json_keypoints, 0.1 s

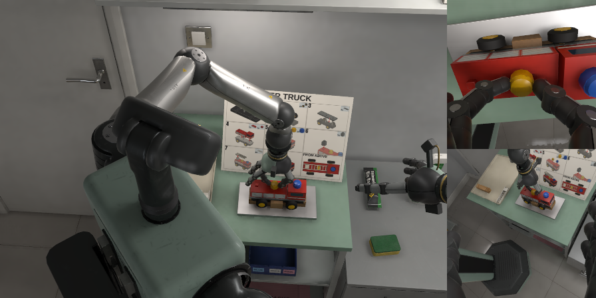R 549 -109 511, -9 78 -61, 97 -8 -24, 126, tips 0 -75 145, 23 74 147, 0 74 147, -23 74 147. L 532 251 104, 0 1 -100, 64 -77 -1, 21, tips 0 20 145, 23 -85 142, 0 -18 146, -23 -82 143. Base. Camera -109 -486 1443, 34 54 -77, 83 -55 -3
{"right": {"points": [559.5, -203.2, 584.8, 478.3, -103.2, 528.7, 619.7, -114.8, 493.8], "thumb": [0.0, -75.3, 145.1], "index": [23.0, 73.6, 146.7], "middle": [0.0, 73.6, 146.7], "ring": [-23.0, 73.6, 146.7]}, "left": {"points": [532.5, 249.6, 224.3, 545.5, 235.2, 104.1, 519.3, 266.6, 104.4], "thumb": [0.0, 20.2, 144.7], "index": [23.0, -84.6, 142.2], "middle": [0.0, -18.4, 146.2], "ring": [-23.0, -82.0, 143.4]}, "base": [0.0, 0.0, 0.000]}

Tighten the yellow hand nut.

{"right": {"points": [559.4, -202.9, 585.0, 478.3, -102.9, 528.7, 619.8, -114.5, 494.0]}, "left": {"points": [532.6, 250.1, 224.4, 535.5, 239.5, 104.2, 529.9, 265.2, 104.7], "thumb": [0.0, 6.9, 139.8], "index": [23.0, -80.8, 144.0], "middle": [0.0, -0.2, 138.9], "ring": [-23.0, -80.1, 144.4]}, "base": [0.0, 0.2, 0.000]}
